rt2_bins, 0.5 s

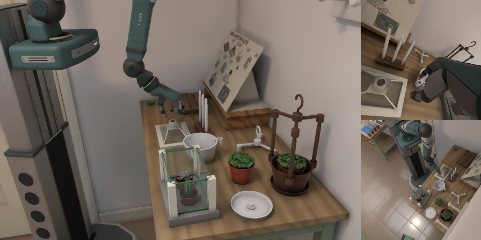R 434 84 144, 3 13 -99, 100 0 3, 27, tips 15 17 124, 15 76 125, 6 44 74. Base. Camera 679 -990 652, -18 88 -43, 98 17 -5

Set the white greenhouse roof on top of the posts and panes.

0 113 187 95 113 132 189 181 128 128 128 128 128 128 128 128 128 128 128 128
